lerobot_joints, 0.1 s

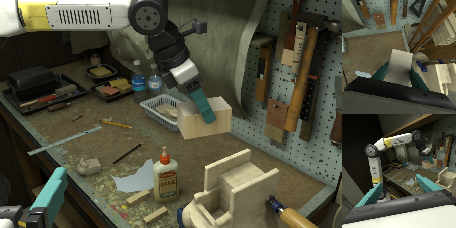R joints -69 -23 -68 100 44 96 89, 375 -114 495, -15 95 -26, 99 15 -1, 110. L joints 17 4 13 87 -18 64 18, 604 298 370, 41 16 -90, 34 -94 -1, 64. Camera 597 -399 753, -9 87 -49, 100 8 -3
{"right_j1.pos": -68.6, "right_j2.pos": -23.1, "right_j3.pos": -68.4, "right_j4.pos": 99.6, "right_j5.pos": 43.9, "right_j6.pos": 96.4, "right_j7.pos": 88.6, "right_grip.pos": 100, "left_j1.pos": 17.1, "left_j2.pos": 4.2, "left_j3.pos": 13.2, "left_j4.pos": 86.8, "left_j5.pos": -18.3, "left_j6.pos": 63.5, "left_j7.pos": 18.0, "left_grip.pos": 58}

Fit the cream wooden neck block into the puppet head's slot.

{"right_j1.pos": -68.6, "right_j2.pos": -23.1, "right_j3.pos": -68.5, "right_j4.pos": 99.6, "right_j5.pos": 43.9, "right_j6.pos": 96.4, "right_j7.pos": 88.6, "right_grip.pos": 100, "left_j1.pos": 11.3, "left_j2.pos": 4.8, "left_j3.pos": 15.7, "left_j4.pos": 82.8, "left_j5.pos": -24.4, "left_j6.pos": 71.0, "left_j7.pos": 32.6, "left_grip.pos": 49}
